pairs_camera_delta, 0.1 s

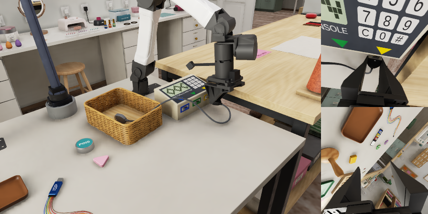R -434 124 474, 63 76 -16, 76 -64 -6, 75. L 186 -27 863, 12 92 38, 77 -33 55, 31. Camera 448, -4 -87 -49

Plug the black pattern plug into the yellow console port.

L: position x=-1 y=-4 z=+3 rotation rx=-0.6 ry=-0.2 rz=-1.7 grip=-10
